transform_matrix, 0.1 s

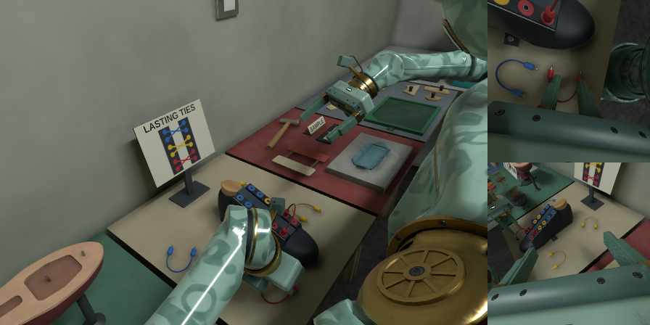R 440 -205 190, 40 75 -53, 88 -48 -2, 110. L 331 108 39, 0 -45 -89, -100 -1 1, 28. Base. Camera 127 432 549, 55 -63 -55, -77 -64 -3
right matrix: 0.270 0.877 0.398 0.440 0.461 -0.481 0.746 -0.205 0.845 -0.018 -0.534 0.190; gripper: 0.110
left matrix: 0.007 -1.000 -0.002 0.331 -0.894 -0.005 -0.448 0.108 0.448 0.006 -0.894 0.039; gripper: 0.028
base: 0.000 0.000 0.000

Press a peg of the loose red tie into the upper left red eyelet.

right matrix: 0.270 0.877 0.398 0.440 0.462 -0.481 0.745 -0.205 0.845 -0.017 -0.535 0.190
left matrix: 0.004 -1.000 0.000 0.349 -0.737 -0.003 -0.676 0.118 0.676 0.003 -0.737 0.039
